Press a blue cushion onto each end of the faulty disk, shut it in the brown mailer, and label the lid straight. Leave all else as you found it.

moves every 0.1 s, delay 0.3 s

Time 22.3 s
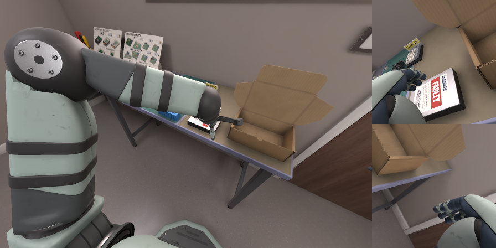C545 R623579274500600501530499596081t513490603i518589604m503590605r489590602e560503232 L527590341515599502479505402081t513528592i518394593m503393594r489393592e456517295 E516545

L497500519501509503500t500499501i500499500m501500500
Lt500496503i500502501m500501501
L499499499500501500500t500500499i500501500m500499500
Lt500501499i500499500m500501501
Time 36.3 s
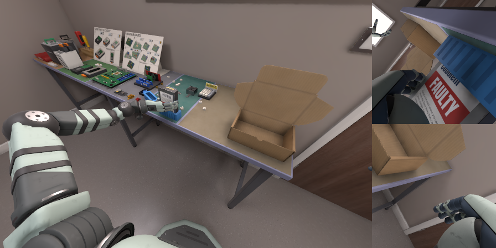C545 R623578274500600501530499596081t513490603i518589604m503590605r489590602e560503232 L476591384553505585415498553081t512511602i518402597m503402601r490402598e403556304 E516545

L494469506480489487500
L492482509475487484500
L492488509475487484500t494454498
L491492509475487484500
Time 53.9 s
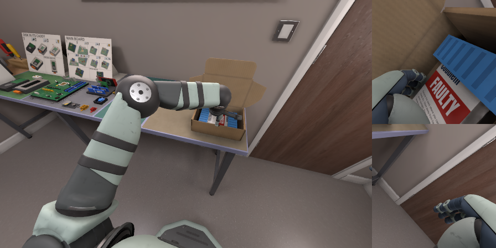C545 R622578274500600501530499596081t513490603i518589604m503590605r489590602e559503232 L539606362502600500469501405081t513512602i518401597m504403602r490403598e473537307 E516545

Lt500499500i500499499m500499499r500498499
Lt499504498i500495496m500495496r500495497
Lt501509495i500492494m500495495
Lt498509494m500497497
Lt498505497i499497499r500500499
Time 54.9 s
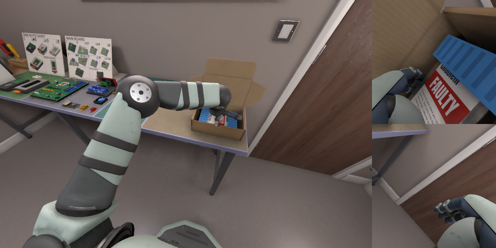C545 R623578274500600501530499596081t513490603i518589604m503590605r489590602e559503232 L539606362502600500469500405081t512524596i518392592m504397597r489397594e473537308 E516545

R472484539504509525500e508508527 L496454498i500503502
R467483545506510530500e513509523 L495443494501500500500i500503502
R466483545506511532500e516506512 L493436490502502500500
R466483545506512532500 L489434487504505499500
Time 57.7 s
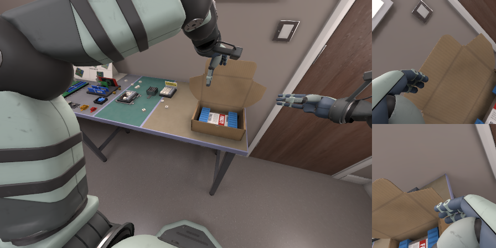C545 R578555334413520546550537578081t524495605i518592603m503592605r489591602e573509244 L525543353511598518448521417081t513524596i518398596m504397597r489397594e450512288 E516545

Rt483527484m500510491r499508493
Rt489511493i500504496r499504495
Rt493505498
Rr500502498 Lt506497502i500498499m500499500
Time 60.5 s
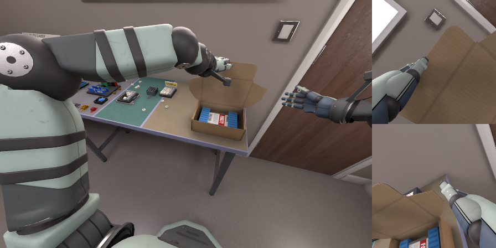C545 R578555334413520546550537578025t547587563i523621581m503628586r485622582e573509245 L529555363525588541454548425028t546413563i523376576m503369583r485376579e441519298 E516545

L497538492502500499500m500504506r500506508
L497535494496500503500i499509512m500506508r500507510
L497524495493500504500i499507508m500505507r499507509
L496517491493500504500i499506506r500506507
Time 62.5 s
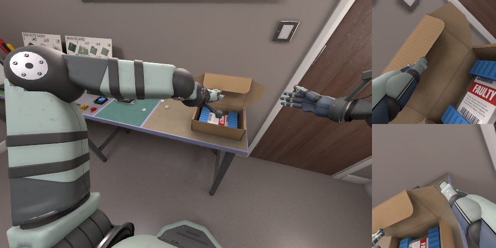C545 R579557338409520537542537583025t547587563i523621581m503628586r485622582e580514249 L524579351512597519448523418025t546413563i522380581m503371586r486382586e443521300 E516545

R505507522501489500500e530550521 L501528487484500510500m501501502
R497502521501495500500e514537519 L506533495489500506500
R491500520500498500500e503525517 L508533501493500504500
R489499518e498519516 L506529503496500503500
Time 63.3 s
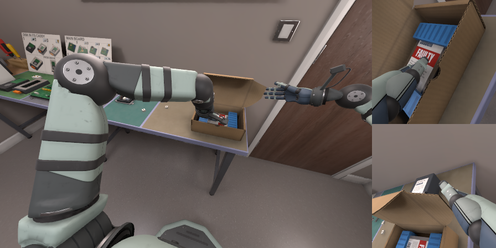C545 R580563355402520509516538591025t547587563i523621581m503628586r485622582e599545265 L523601342489598483448480417025t546413563i522380581m504371585r487381585e455527305 E516545

R478497477500512500500 Lm499503504r498497496
R476499478500514500500 Lm499504504
R472500482500515500500 Lm499505505r498498496
R468499486499515500500e456466484 Lm500505506r498498496
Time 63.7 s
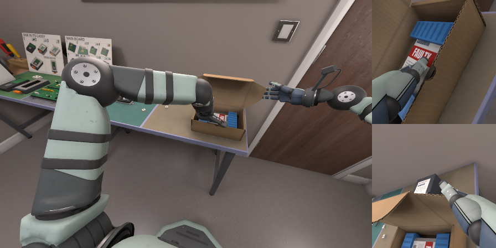C545 R572563352404519520526537589025t547587563i523621581m503628586r485623580e590528260 L523602343490598485448482417027t546413563i522380581m504368582r486379583e455528306 E516545

R465499491499513500500i500499500e453474490 Lm500503504r498498496
R464499495500511500500i500501499r501497504e457481494 Lm500505506r498498495
R465500500500506500500i500500499r501496504 Lr498498495
R466500504500503500500i500499500 Lm500506507r498498495
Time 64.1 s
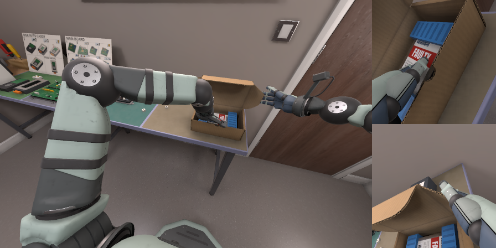C545 R563563347410520538543537582025t547587563i522621581m503628586r485624579e578515253 L523602343490598485448482417026t546413563i522380581m504369582r485379583e455528306 E516545

R468503510i500500499m501499501r501497503 Lr498498494
R470505516i500499502r500500501 Lr498497494
R476507523i500499501r500501499 Lm500507507r498497493
R482507528i500497503m500498503 Lm499507508r499501498
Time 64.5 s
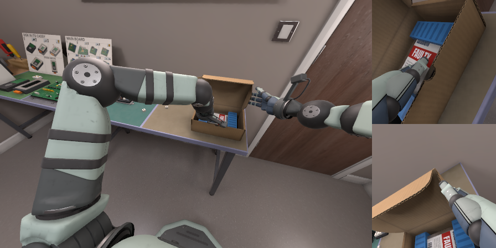C545 R551563347414520547551537578026t547587563i522622579m503630584r486620583e563509251 L523602343490598485448482417026t546413563i522380581m504369582r485378582e455528306 E516545

R491505530m500497503 Lr500500499
R498502528i500499500
R501501519i500499500 Lm499508509r500500501
R501500510i500503496m500498502r500501500 Lr501502504
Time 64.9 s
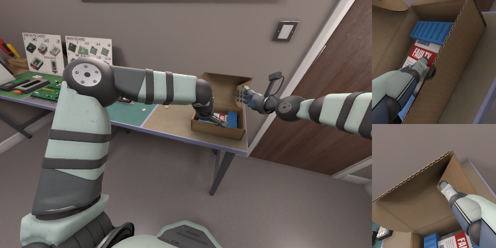C545 R543566357414520546551537578025t547587563i522619584m504630584r486621583e558512257 L524602343491598485448482417026t546413563i522380581m504369583r484377576e455528306 E516545

R501499505m500498502 Lm499509510r501502505
R500500500 Lm499509510r501502504
R498500484m502499502 Lm499510511r500501502
R498498468e494486481 Lr500501502
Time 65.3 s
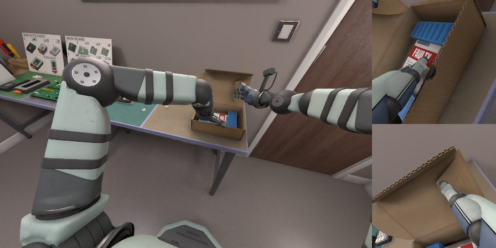C545 R544566364414520546550537578022t547587563i522617586m503627587r486622582e560516263 L523602343491598485448482417026t546413563i522380581m504369583r484377578e455528306 E516545

R505493460i500499500m501501499
R512491465i501502497m500502498 L498504498497500502500m499510510
R510493479m500502498 L498504498
Rm500502498 Lm499511510
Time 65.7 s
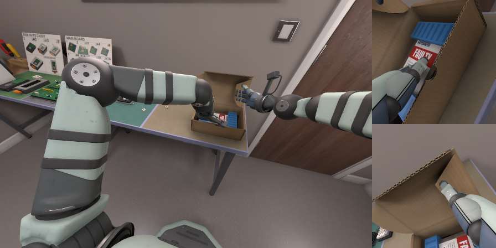C545 R544565354414520546550537578022t547587563i522618585m504626589r486622582e558511256 L524602343491599485448483417026t546413563i522380581m504370584r485378581e455528306 E516545

Ri500503496 Lm499510510
Ri500503496 Lm500511511
Ri500503495
Ri501503495
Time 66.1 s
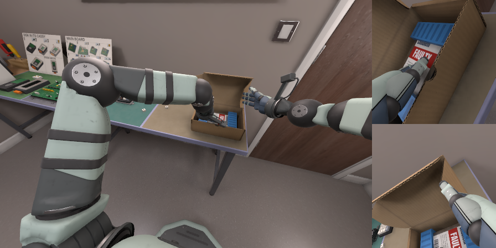C545 R547564348414520546550537578023t547587563i522618585m504629586r486622582e560509252 L524602343491598485448483417025t546413563i522380581m503370584r485378582e455528306 E516545

R500500499i501503495e516501496
Ri500500499e530501490
Ri500502497e537503488 Lm499512511
Ri500501498e536506490 Lm499512512
R499500500i501502497e536509491
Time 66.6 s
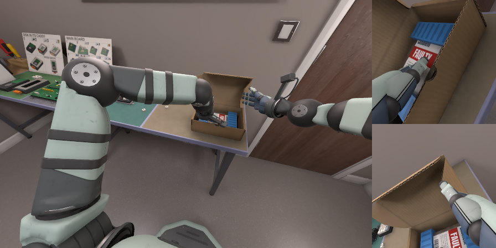C545 R547564348413520546550537578024t547587563i522619583m504629586r486622582e566509249 L524602343491598485447483417025t546413563i522380581m504370584r485378582e455527306 E516545

Ri501502497e535512493
Ri501502496e535514494
Ri501503496e533517496
Ri501503495e532519497
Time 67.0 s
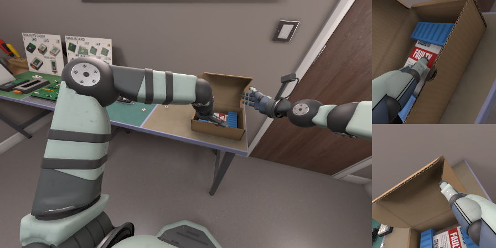C545 R547564348413520546550537578024t547587563i522619584m504629586r486622582e576511246 L524602343491599485448483417025t546413563i522380581m503371585r485378582e455527306 E516545

R499500500i500503495e529521499
Ri500502495e528522500 Lm500512511
Ri500501498e526523502
Rm500501499e523524503
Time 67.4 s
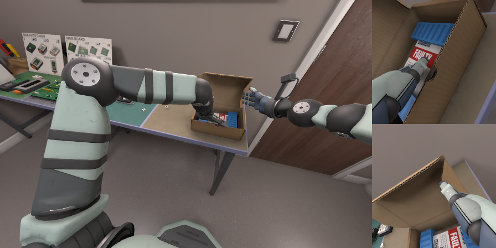C545 R547563348413520546550537578024t547587563i523619583m504629586r486622582e593520243 L524602343491599486448483417025t546413563i522380581m503371585r485378582e455527306 E516545

Ri500500501e521525504 Lm500512511
Rm499500500e519525505
Rm499499501e516525506
R499500500e514525507
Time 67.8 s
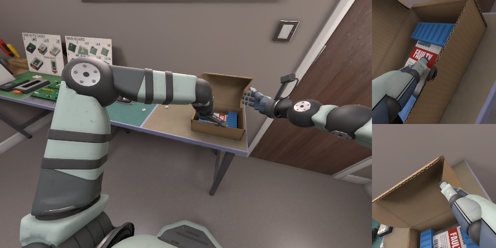C545 R547564348413520546550537578025t547587563i523621580m504629585r486622582e601527243 L523602343491599486448483417025t546413563i522380581m503371585r485378582e455527306 E516545

Rm500499500e512525507
Re511525508
Re509525509
Re507523509 L497504497
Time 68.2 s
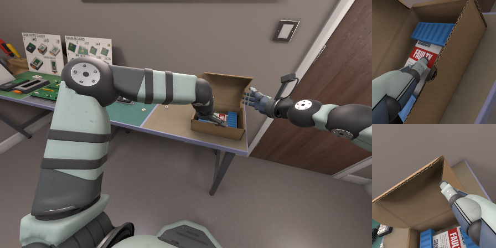C545 R547563348414520546550537578025t547587563i522621581m503629585r486622582e608537244 L523602343491599486448483417025t546413563i522380581m503371585r485378582e455527306 E516545

R498503496499495491500e502511507 L490488495499500500500
R497507491497488479500e495494504 L481464492503500498500
R495508487497483471500e489482504 L474446493503497492500
R494508485497482468500e485477506 L471440496499493484500m500493494
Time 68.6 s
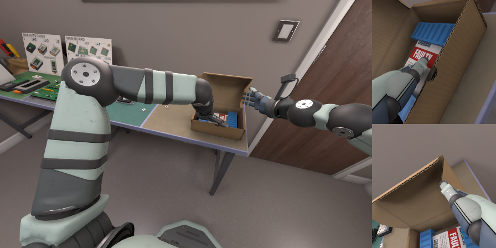C545 R547563348414520546550537578025t547587563i522621581m503629585r486622582e612547247 L523602343491599486448483417025t546413563i522380581m503371586r485378582e455527306 E516545

R495509487497482468500 L472451503491488476500m500491492
R495511489497482468500 L475465509483483469500m500492492
R495512489497482468500m501501500 L478475513478481465500m500495495
R495511487497483468500m501500501 L480479513477481464500
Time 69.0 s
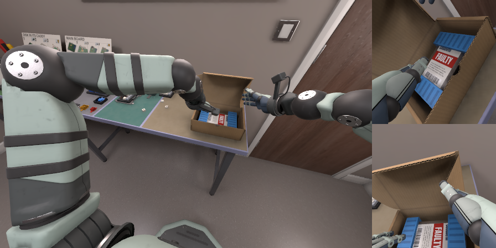C545 R546568343419552528545523587025t547587563i522621581m503629585r486622582e609542249 L515583341503599488450491414020t546413563i522380581m504381595r485378582e439521300 E516545

R494510486497483468500 L481480511478482465500
R494511486497482468500m500499501 L481481510478482465500
R493518488496482470500 L480483517477483465500
R492526490494483472500 L479486527477486467500
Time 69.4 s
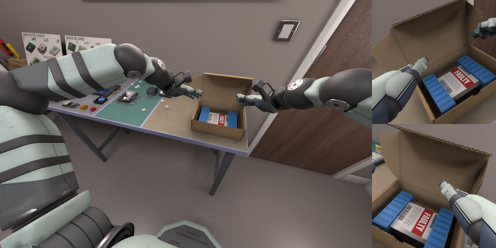C545 R546575337452588505527509596025t547587563i522621581m504629585r486622582e597528252 L507569345558575468470483406025t546413563i522380581m504371586r485378582e410537300 E516545

R491533496492488479500 L479491541483495476500
R490536502492493489500 L481498553492506488500
R492536506492498496500e485514527 L492503555498510496500
R495533508493500499500 L505503548500509499500
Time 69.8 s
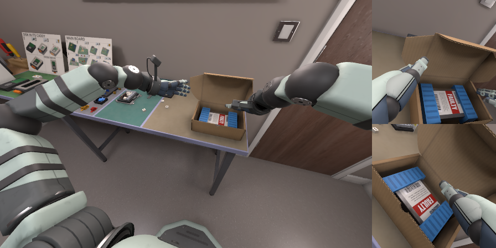C545 R544584333493599491506510599025t547587563i522621581m504629586r486622582e583522258 L499561355590527467477465409025t546413563i522380581m504371586r485378582e400552300 E516545

R498528506496500500500 L518501535500506500500
R500522504 L527499523
R501513501 L524498503501497500500
L513498483501493500500
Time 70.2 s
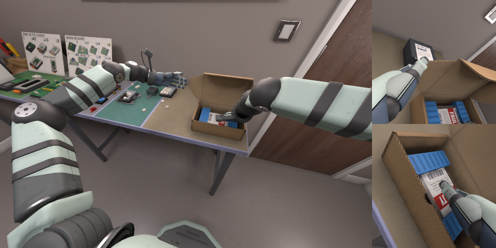C545 R541597334500598480504520598025t547587563i522621581m504629586r486622582e579526266 L496562374587520456465463414025t546413563i522380581m504371586r485378582e412551308 E516545

L505499471500489500500e469504485
R500503499 L506500467500487500500e469506484
Rm500496505 L512500468500485500500
L518499470500485500500
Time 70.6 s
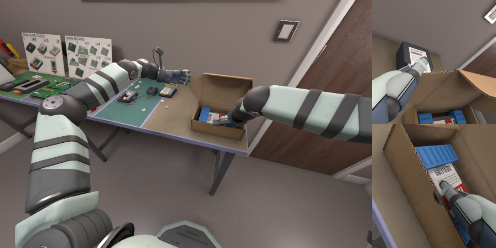C545 R541603336500598481503519598026t547587563i522621581m504632582r486622582e578528269 L504562377588520457467463413025t546413563i522380581m504371586r485378582e418551312 E516545

Rm501495506 L523498473500486500500
L526499476500488500500m500500499r501503504
Rm501494507 L528500480500491500500r501504504
L530499483m501500500
